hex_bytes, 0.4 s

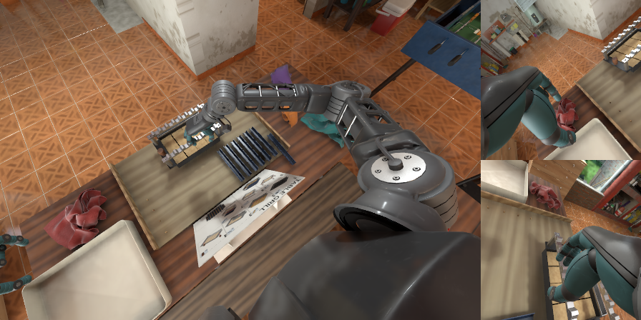R -146 591 321, 2 100 -1, -99 2 -13, 47, tips 15 16 124, 24 78 125, 6 78 126, -10 40 66. L -445 405 -58, 0 100 0, 48 0 -88, 40, tips 15 -9 124, 15 -84 125, 7 -43 74, -10 -40 66. Base. Head -50 68. Camera 1660, 0 93 37, 100 0 0

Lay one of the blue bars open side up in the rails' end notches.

8EC5C1BEC8626C54B3B0680582A8017FF7B48028007C6801800800800800800800800800800955800800800800800800800800800800800800800800800800800
